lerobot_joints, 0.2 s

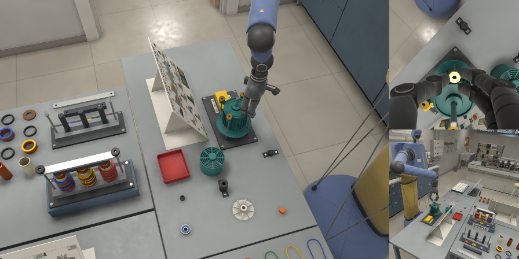R joints 91 54 -111 124 -73 -10 115, 582 -300 203, 0 0 -100, 73 68 0, 14, tips 0 -19 176, 15 18 178, -15 18 178. Torso joints 896. Base. Camera 1033 484 1357, -15 -54 -83, -96 27 0
{"j1.pos": 91.1, "j2.pos": 54.4, "j3.pos": -111.0, "j4.pos": 123.6, "j5.pos": -72.7, "j6.pos": -10.5, "j7.pos": 114.5, "grip.pos": 9, "thumb_x.pos": 0.0, "thumb_y.pos": -19.0, "thumb_z.pos": 176.3, "index_x.pos": 15.2, "index_y.pos": 17.9, "index_z.pos": 178.1, "middle_x.pos": -15.2, "middle_y.pos": 17.9, "middle_z.pos": 178.2, "t1.pos": 895.8, "forward.pos": 0.0, "left.pos": 0.0, "turn_left.pos": 0.0}

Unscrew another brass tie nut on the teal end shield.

{"j1.pos": 90.7, "j2.pos": 54.3, "j3.pos": -110.8, "j4.pos": 123.6, "j5.pos": -72.9, "j6.pos": -11.1, "j7.pos": 139.2, "grip.pos": 10, "thumb_x.pos": 0.0, "thumb_y.pos": -19.3, "thumb_z.pos": 176.4, "index_x.pos": 15.2, "index_y.pos": 18.4, "index_z.pos": 178.1, "middle_x.pos": -15.2, "middle_y.pos": 17.7, "middle_z.pos": 178.0, "t1.pos": 895.7, "forward.pos": 0.0, "left.pos": 0.0, "turn_left.pos": 0.0}
